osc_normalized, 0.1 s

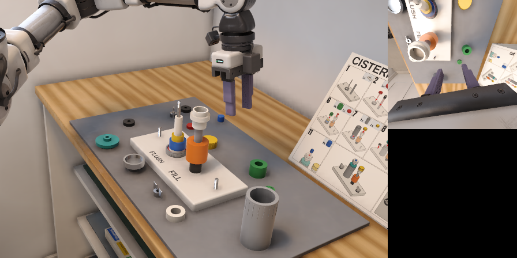R 727 -111 193, 4 -17 -98, 97 25 -1, 45. Base. Camera 161 -782 595, 50 73 -47, 84 -53 7

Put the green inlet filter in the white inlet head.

[0.049, -0.086, -0.094, 0.048, 0.016, 0.000, 0.19, 0.000, 0.000, 0.000]
